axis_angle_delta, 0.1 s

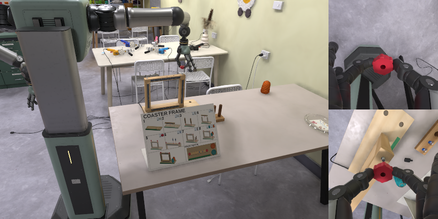R 390 -679 1088, -3 1 -100, -66 -75 1, 26, tips 0 -23 145, 23 87 142, 0 20 146, -23 78 145. L 303 296 886, 21 -2 -98, 70 -70 16, 25, tips 0 23 144, 23 -78 145, 0 -20 146, -23 -78 145. Base. Camera -1122 -410 1594, 87 -8 -49, -9 -100 1

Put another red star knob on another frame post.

right position: 0.1 0.0 -0.6; rotation: -0.27 0.42 -0.87 0.1; gripper: 1.1; thumb: 0.0 0.8 -0.3; index: 0.0 0.2 -0.1; middle: 0.0 -1.2 -0.4; ring: 0.0 0.0 0.0
left position: 0.1 0.0 0.0; rotation: -0.95 0.29 -0.11 0.1; gripper: 1.1; thumb: 0.0 -0.7 -0.2; index: 0.0 -0.1 0.0; middle: 0.0 1.2 -0.4; ring: 0.0 0.0 0.0
base: 0.0 0.0 0.0
